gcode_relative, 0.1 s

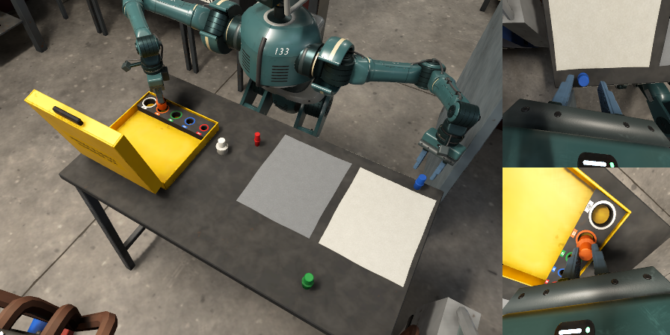R 338 -291 87, 0 1 -100, -71 -70 -1, 21. L 181 596 89, 24 -7 -97, -26 -97 1, 46. Base. Camera 1059 506 1046, -52 -31 -80, -51 86 0

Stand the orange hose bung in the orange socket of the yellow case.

T1 G91 G1 X0.1 Y0.4 Z-10.7 A0.0 B0.0 C0.0 S1.4
T2 G91 G1 X0.0 Y1.2 Z-11.1
